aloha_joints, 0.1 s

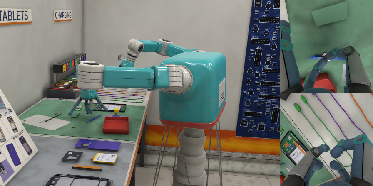R joints 88 58 -64 118 81 -84 -121, 468 -150 915, 33 12 -94, -88 -33 -35, 6, tips 0 0 123, 19 0 91, 0 19 91, -19 0 91. L joints 82 63 -73 109 -87 86 20, 451 239 830, -2 0 -100, 74 -67 -2, 3, tips 0 9 111, 89 0 114, 0 -7 110, -89 0 115. Torso joints 319. Base. Camera -283 1464 1303, 35 -90 -25, -93 -38 4
[1.434, 1.105, -1.273, 1.900, -1.515, 1.493, 0.356, 0.02, 0.000, 0.009, 0.111, 0.089, 0.000, 0.114, 0.000, -0.007, 0.110, -0.089, 0.000, 0.115, 1.537, 1.013, -1.120, 2.067, 1.417, -1.470, -2.107, 0.05, 0.000, 0.000, 0.123, 0.019, 0.000, 0.091, 0.000, 0.019, 0.091, -0.019, 0.000, 0.091, 0.319, 0.000, 0.000, 0.000]

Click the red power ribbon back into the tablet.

[1.471, 0.957, -1.276, 1.812, -1.526, 1.512, 0.280, 0.00, 0.000, 0.009, 0.110, 0.089, 0.000, 0.114, 0.000, -0.005, 0.109, -0.092, 0.000, 0.112, 1.536, 1.014, -1.120, 2.067, 1.418, -1.469, -2.108, 0.05, 0.000, 0.000, 0.123, 0.019, 0.000, 0.092, 0.000, 0.020, 0.091, -0.019, 0.000, 0.092, 0.319, 0.000, 0.000, 0.000]
